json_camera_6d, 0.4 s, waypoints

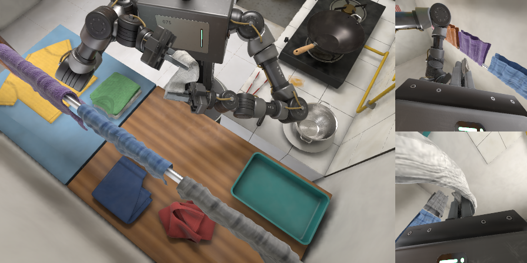R -35 -188 660, 81 54 -22, 50 -84 -19, 4. L -91 -126 790, -93 -9 -35, 15 79 -59, 4. Base. Camera 1751, -1 -38 -93
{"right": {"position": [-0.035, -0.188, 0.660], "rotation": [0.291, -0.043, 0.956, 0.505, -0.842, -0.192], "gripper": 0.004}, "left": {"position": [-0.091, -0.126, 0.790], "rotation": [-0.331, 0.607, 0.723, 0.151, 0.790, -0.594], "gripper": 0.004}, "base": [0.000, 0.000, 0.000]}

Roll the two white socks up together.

{"right": {"position": [-0.034, -0.188, 0.660], "rotation": [0.268, -0.004, 0.963, 0.518, -0.843, -0.147], "gripper": 0.000}, "left": {"position": [-0.112, -0.097, 0.749], "rotation": [-0.267, 0.793, 0.547, 0.088, 0.586, -0.806], "gripper": 0.000}, "base": [0.000, 0.000, 0.000]}
